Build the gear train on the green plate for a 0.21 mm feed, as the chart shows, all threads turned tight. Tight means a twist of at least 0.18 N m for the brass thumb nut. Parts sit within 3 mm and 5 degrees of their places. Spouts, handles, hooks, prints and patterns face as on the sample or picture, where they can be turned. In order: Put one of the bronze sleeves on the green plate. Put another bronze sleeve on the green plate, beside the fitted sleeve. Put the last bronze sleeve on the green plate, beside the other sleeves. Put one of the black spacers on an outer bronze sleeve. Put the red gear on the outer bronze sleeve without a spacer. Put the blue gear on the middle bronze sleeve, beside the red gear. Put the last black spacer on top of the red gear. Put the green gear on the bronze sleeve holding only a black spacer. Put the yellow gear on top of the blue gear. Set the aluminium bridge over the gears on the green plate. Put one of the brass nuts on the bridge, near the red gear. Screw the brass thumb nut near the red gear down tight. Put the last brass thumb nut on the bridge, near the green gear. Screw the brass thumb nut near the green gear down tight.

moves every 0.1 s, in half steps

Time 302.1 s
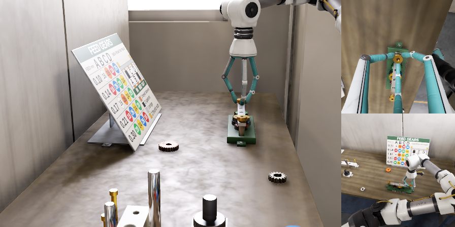C516 R559591591500600500586500448022t500483699i515509699m484509699e633504639

R504498498500506500500
R504498498500516500500i471482487
R503496499500528500500t500525491i469482486m529484487
R501496498500536500500t500528489i466480483m533481484e498496499
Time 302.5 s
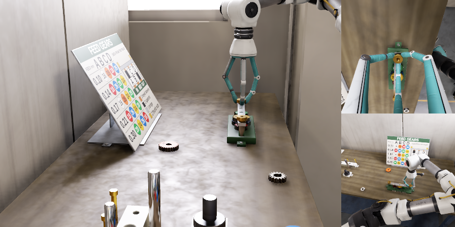C516 R559591591500600500579500439022t500483699i515507699m484510699e633503638

R501498498500538500500t500531487i461479480m536478481
R504498498500528500500t500529489i463480482m534479483
Rt500522492i470484487m526482488
hold
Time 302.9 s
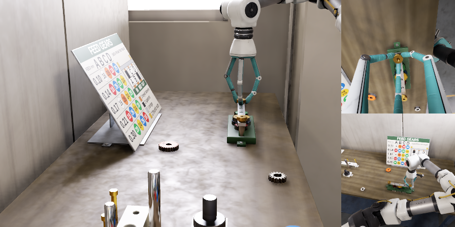C516 R559591591500600500569500428022t500483698i515507699m484510699e633502638

Rt500524492i468484486m528481487
Rt500527490i464482483m531479484
R501496498500502500500t500532487i459479479m537476480
R501496498500510500500
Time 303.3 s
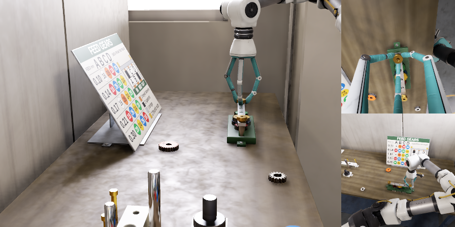C516 R559591591500600500569499428022t500483699i514508699m484509699e633502638

R501496498500520500500
R502496497502526501500t500524491i468483485m529481486
R502496497502530501500t500522493i471484487m526483488
R501496498500530500500
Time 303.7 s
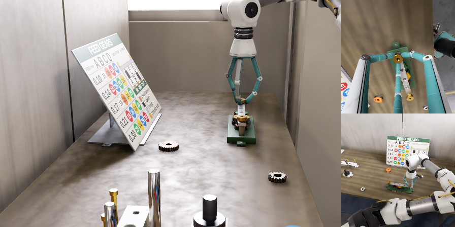C516 R559591591500600500557500418022t500483699i515508699m484509699e633500637

R503498499500528500500i470485487
R503498499500520500500
hold
hold
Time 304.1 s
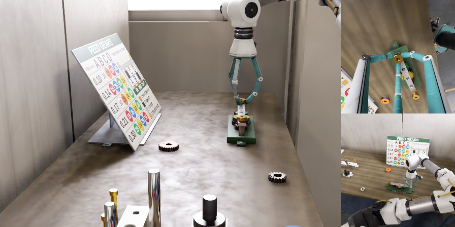C516 R559591591500600500548500412022t500483699i515508699m484510699e633498637

hold
R501498498500510500500
R501498498500520500500e499504502
R501496498500530500500
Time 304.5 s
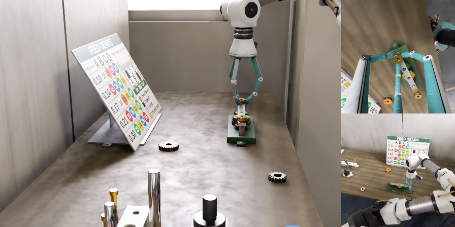C516 R559591591500600500542500409022t500483699i515508699m484510699e633498637

R501498498500532500500
R501498498500532500500
R501498498500530500500
hold
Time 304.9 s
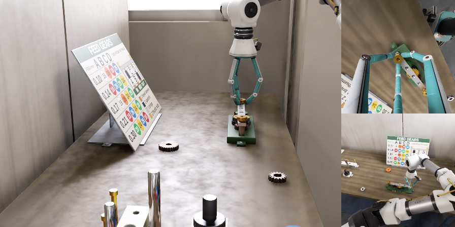C516 R559591591501600500524500403022t500483699i515508699m484510699e633497636

R501498498500510500500m526482487
hold
hold
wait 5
R501498498501512503500
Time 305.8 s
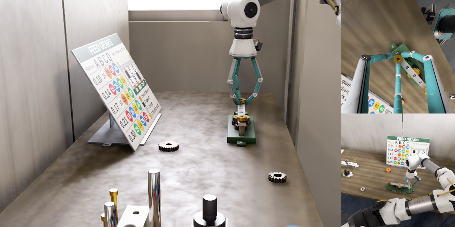C516 R559591591501600500522500402022t500483699i515508699m484509699e633496636

R501498498502522501500
R500498500500532500500
R498498499500532500500t500525491i466483484m530479485
R500498500500534500500t500522493i470485487m526481488
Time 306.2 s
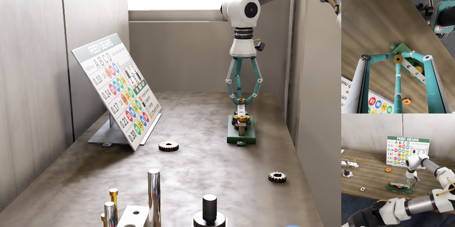C516 R559591591501600500507500400022t500483699i515508699m484510698e633495635

R501498498500532500500t500525491i466483484m530479485e498498499
R500498500500522500500t500528489i462480481m533477482
Rt500531487i459478478m537475479
hold
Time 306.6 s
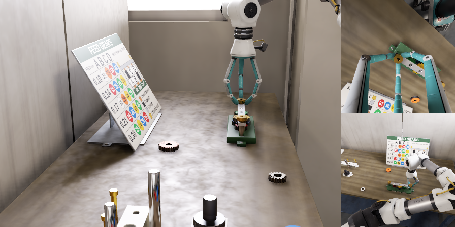C516 R559591591501600500493500400022t500483699i515508699m484509698e633494634

hold
R499496497499512502500i459479479
R499496497499522502500
R499496497502532501500
